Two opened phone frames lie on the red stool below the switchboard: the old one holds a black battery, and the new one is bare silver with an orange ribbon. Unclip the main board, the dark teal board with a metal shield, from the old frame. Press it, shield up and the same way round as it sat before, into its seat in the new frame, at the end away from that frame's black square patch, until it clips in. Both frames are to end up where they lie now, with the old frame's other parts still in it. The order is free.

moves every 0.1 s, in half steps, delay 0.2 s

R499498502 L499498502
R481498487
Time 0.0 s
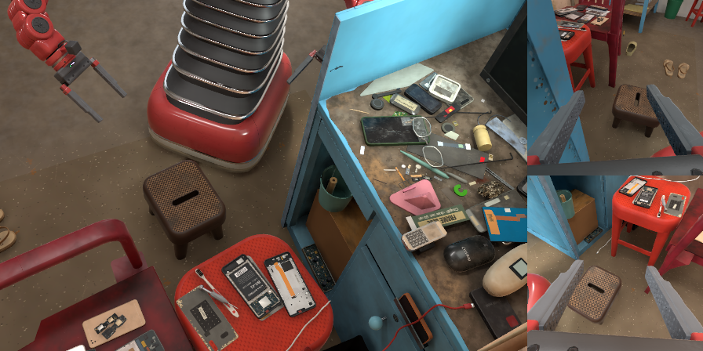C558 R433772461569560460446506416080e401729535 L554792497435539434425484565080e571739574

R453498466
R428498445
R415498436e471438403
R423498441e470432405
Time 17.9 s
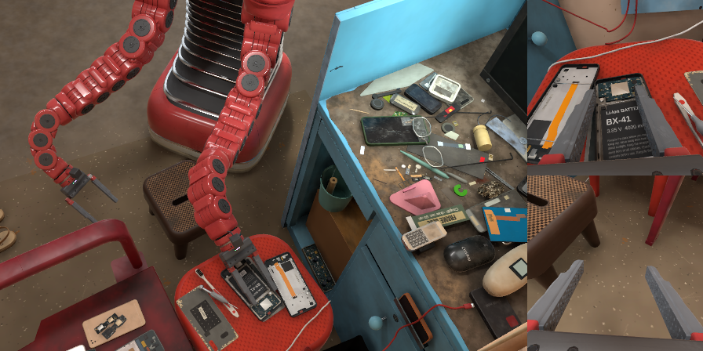C558 R414885447569560460446506416080e393826512 L531823360555542427419503441050e501807457

L480488480504500508500
L481496483504500508500
hold
hold
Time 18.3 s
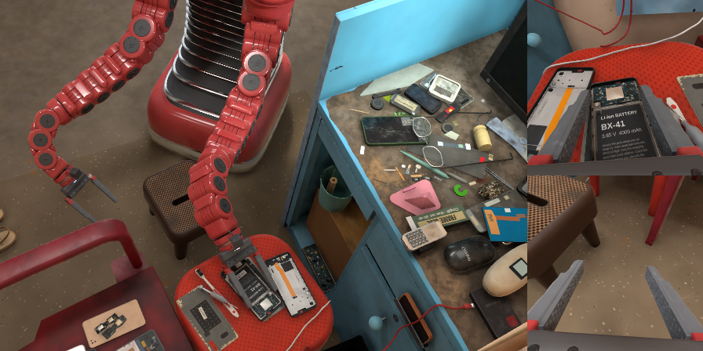C558 R414885447569560460446506416080e393826512 L529821358553544427419502442064e501804456

hold
L494498500499498502466
L488496498498496506500
L484496497499492508500
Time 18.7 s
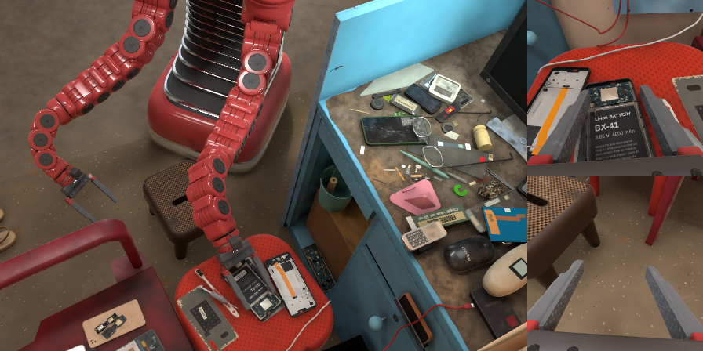C558 R414885447569560460446506416080e393826512 L528821357552545427419500442064e501802454

L486498497499492508500
L491498497
L494500500
L500504500
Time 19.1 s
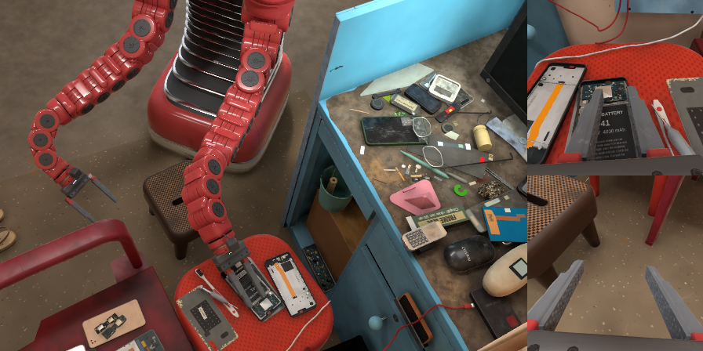C558 R414885447569560460446506416080e393826512 L525821356553547429421497439030e499798453

L501504503
L502506501
L502506501
L500508500
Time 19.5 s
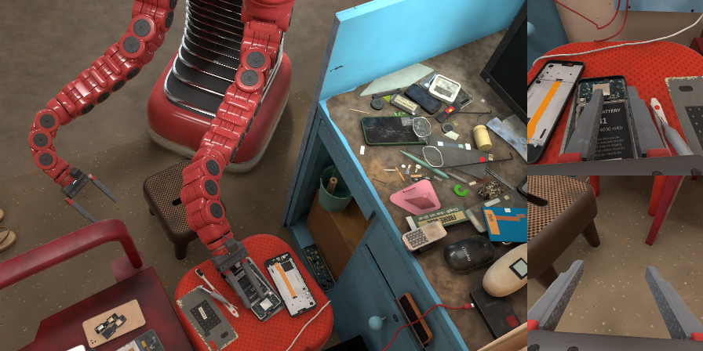C558 R414885447569560460446506416080e393826512 L525822356553547430421496438030e498798453

L499510502
L499514502
L501516503
L502516501
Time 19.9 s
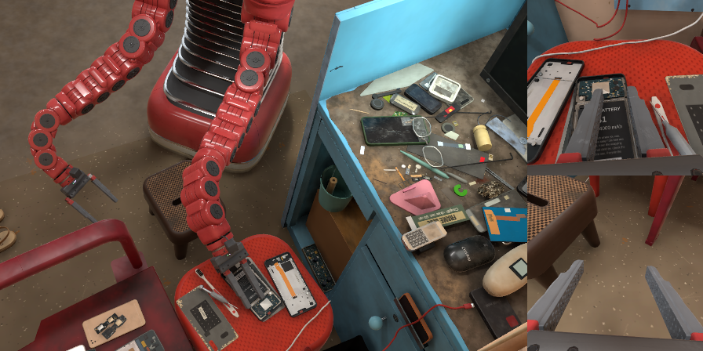C558 R414885447569560460446506416080e393826512 L525823356553546429421496438030e498799453

hold
hold
hold
L501518498504516499500
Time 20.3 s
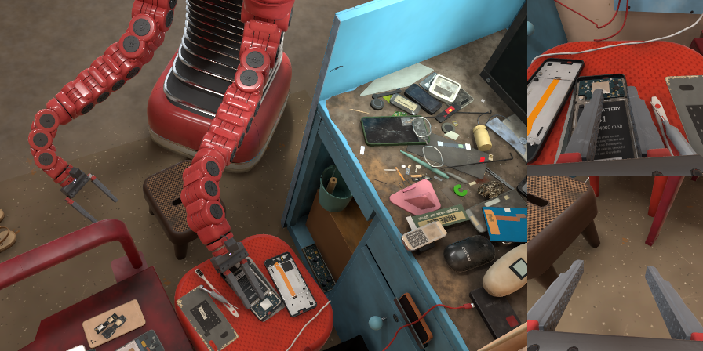C558 R414885447569560460446506416080e393826512 L525823356553545428421495438030e498800453

L501518496506532500500
R502498501 L504518495506538500500
L506516496506534500500
hold
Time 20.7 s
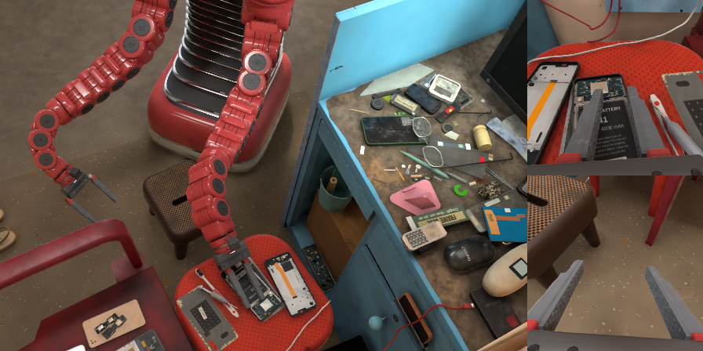C558 R414885447569560460446506416080e393826512 L525823356545545423415495447030e501804455

hold
L503508497504498499500
R500498500 L503500499504492499510
L504490499504492499500
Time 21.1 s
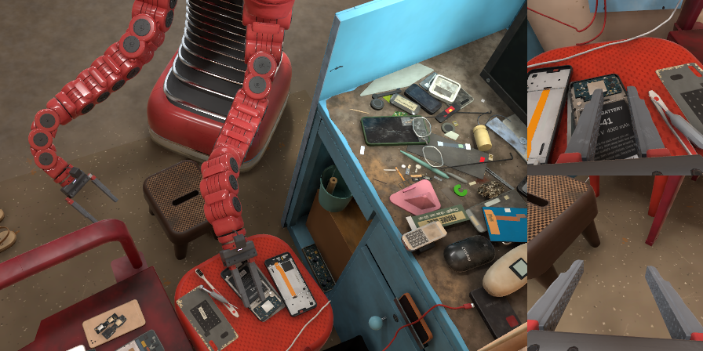C558 R414885447569560460446506416080e393826512 L525823356536545419410495457030e506809458

L504484501504492499534
L510482501503488499500
L512488502501478496500
R502498501 L516496502500472494500
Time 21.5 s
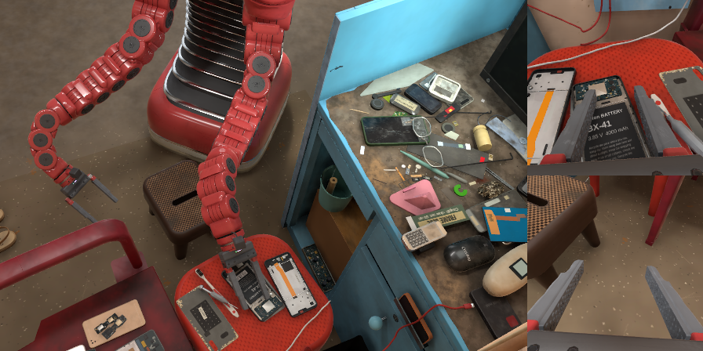C558 R414885447569560461446506416080e393826512 L526822355540547421412496453056e505806456

R502498501 L516498503500470494500
L511496504499478496500
hold
L501496503
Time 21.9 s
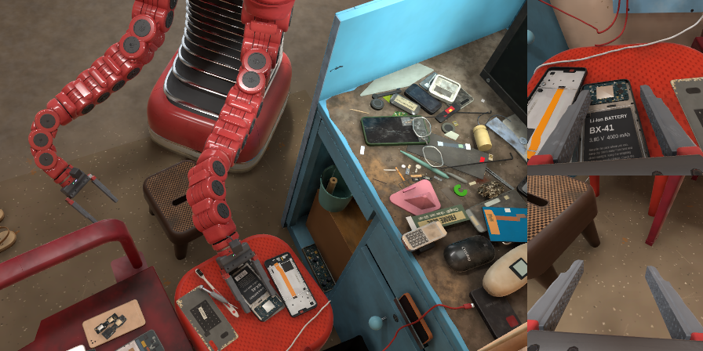C558 R414885447569560460446506416080e393827512 L528822355552546428419499441064e501800453

L501498503
hold
hold
L502502501
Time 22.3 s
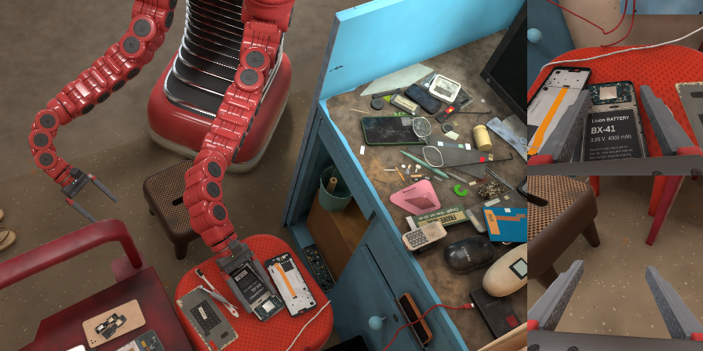C558 R414885447569560460446506416080e393827512 L529821356556545431422500437064e499797452

L504504501502502501500
L504508501
L502506501
L500506500
hold
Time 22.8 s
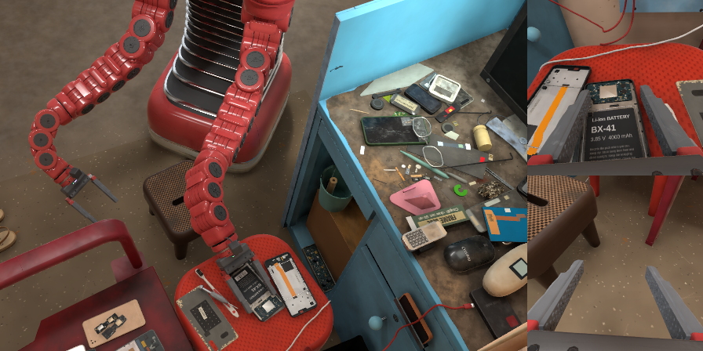C558 R414885447569560460446506416080e393827512 L529822356555546431422500438064e500798452

L501502503
hold
hold
L502502501
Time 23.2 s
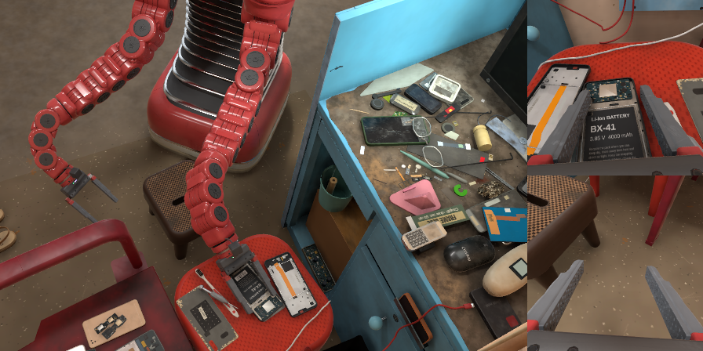C558 R414885447569560460446506416080e393826512 L529823356555546430422500438064e500798452

L504502501500500500497
L502502501
L498504499
L498502499501500503497
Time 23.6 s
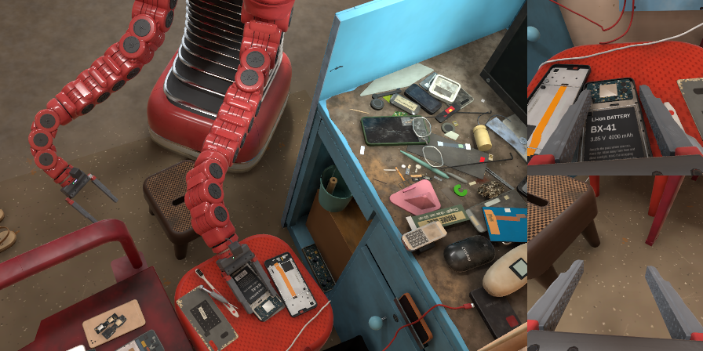C558 R414885447569560460446506416080e393826512 L529823355555545430421501438061e500798452

L498502499
L502500501500500500497
L502500501500500500500
hold
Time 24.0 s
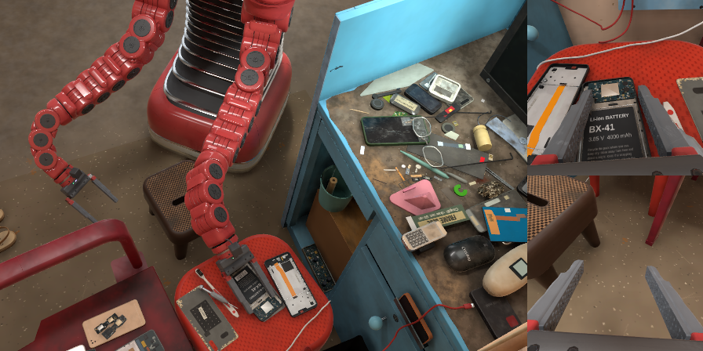C558 R414885447569560460446506416080e393827512 L529823355555546430421500438057e500798452

hold
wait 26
L499500502500504500500
L497500503500508500500
L494500504500512500500
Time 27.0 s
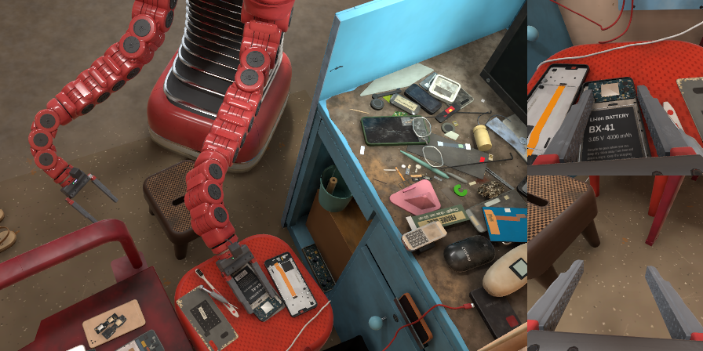C558 R414885447569560460446506416080e393826512 L529824355555546430421501438056e500798452

L492500504499514502500
L492500504499516502500
L494500504499516502500
L495500502499514502500
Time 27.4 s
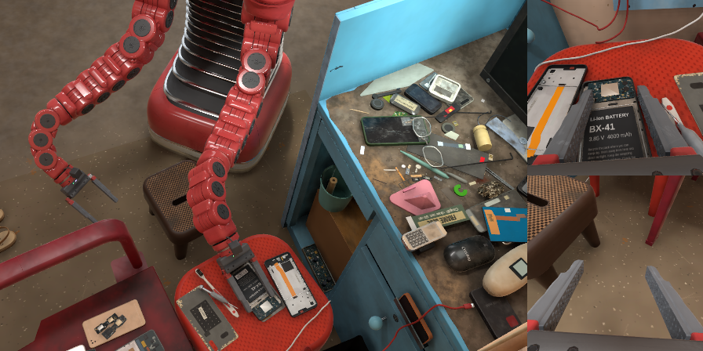C558 R414885447569560460446506416080e393826512 L528824356552545428419501442057e501802454

L495498502499512502500
hold
hold
hold
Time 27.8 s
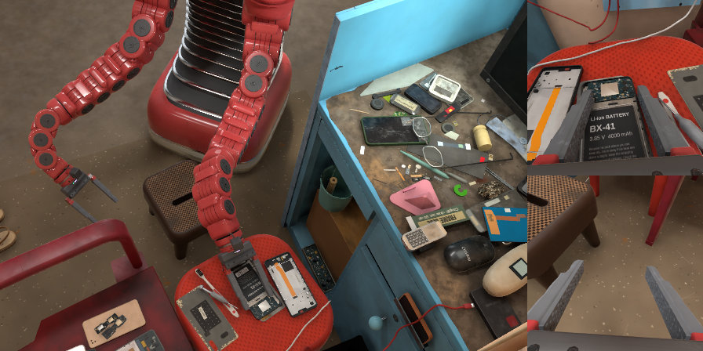C558 R414885447569560460446506416080e393826512 L527823356546545424414501449057e503806456

hold
L500500500502502501496
L500498500503502497500
L500498500504502495500
L500496500505500491500
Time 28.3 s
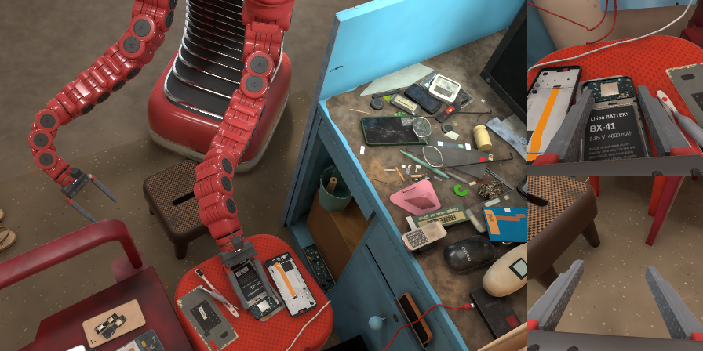C558 R414885447569560460446506416080e393826512 L527823357544546423413501451057e504807457

L500496500506500489509
L500494500506500489500
L497496501506496489500
L497496503505492491500
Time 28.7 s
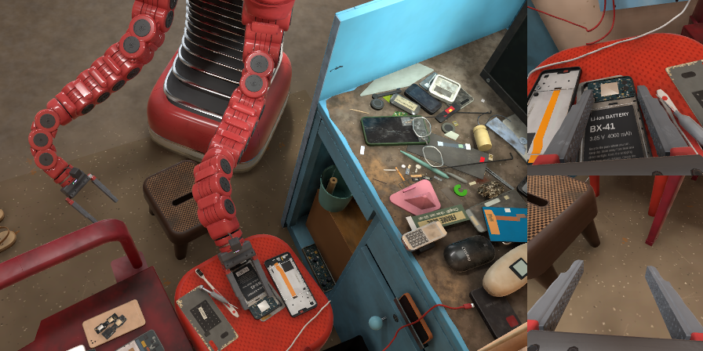C558 R414885447569560460446506416080e393827512 L527823356546546424413506451056e503805456

L496496505505486493500
L495496507503484497500
L495498507501484498500
L495496509500484500500
